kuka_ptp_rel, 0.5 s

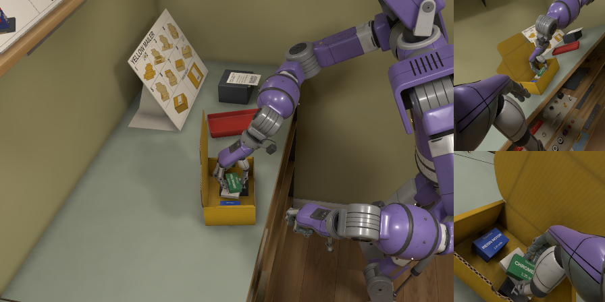R joints 88 10 -89 83 32 -69 71, 543 86 863, 0 0 -100, 98 20 0, 35, tips 15 18 124, 24 68 125, 6 69 125, -10 43 56. L joints -1 39 44 116 91 -84 -40, 330 366 951, 9 -25 -96, -79 58 -22, 96, tips 15 10 124, 24 -102 125, 6 -103 126, -10 -40 66. Torso joints 462. Base. Camera 419 1296 1921, 9 -79 -61, -100 -8 -4

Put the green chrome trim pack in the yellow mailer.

R: PTP_REL {A1 2.91, A2 1.11, A3 0.41, A4 4.12, A5 2.49, A6 -3.20, A7 0.71}
R: GRIP(59.6)
R: SET_thumb({thumb_x -0.2, thumb_y -6.0, thumb_z 0.0})
R: SET_index({index_x -0.2, index_y 17.6, index_z -0.4})
R: SET_middle({middle_x 0.0, middle_y 13.7, middle_z -0.4})
R: SET_ring({ring_x 0.0, ring_y -2.1, ring_z 8.8})
L: PTP_REL {A1 9.01, A2 -12.79, A3 -8.51, A4 1.61, A5 -17.60, A6 17.71, A7 26.93}
L: SET_index({index_x 0.1, index_y -2.3, index_z -1.3})
